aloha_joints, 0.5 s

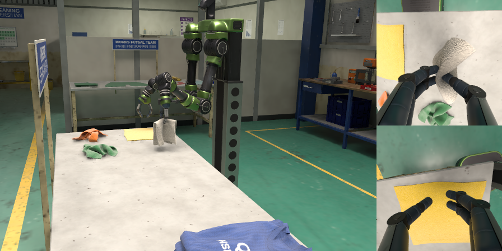R joints -18 -4 120 -15 -78 -159, 471 -120 902, 0 0 -100, -100 8 0, 26, tips 0 -22 145, 12 21 146, -12 21 146. L joints 19 12 117 -29 -113 -127, 466 383 977, 0 -19 -98, 5 98 -19, 4, tips 0 13 144, 12 -8 147, -12 -8 145. Torso joints 646. Base. Camera 1016 2356 1441, -32 -92 -23, -94 33 1
[0.340, 0.202, 2.039, -0.508, -1.977, -2.222, 0.03, 0.000, 0.013, 0.144, 0.012, -0.008, 0.147, -0.012, -0.008, 0.145, -0.320, -0.076, 2.097, -0.257, -1.363, -2.778, 0.21, 0.000, -0.022, 0.145, 0.012, 0.021, 0.146, -0.012, 0.021, 0.146, 0.646, 0.000, 0.000, 0.000]

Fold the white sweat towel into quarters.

[0.364, 0.206, 2.035, -0.517, -1.956, -2.246, 0.00, 0.000, -0.011, 0.131, 0.012, 0.013, 0.136, -0.012, 0.009, 0.137, -0.320, -0.076, 2.097, -0.257, -1.363, -2.778, 0.21, 0.000, -0.022, 0.145, 0.012, 0.021, 0.146, -0.012, 0.021, 0.147, 0.646, 0.000, 0.000, 0.000]
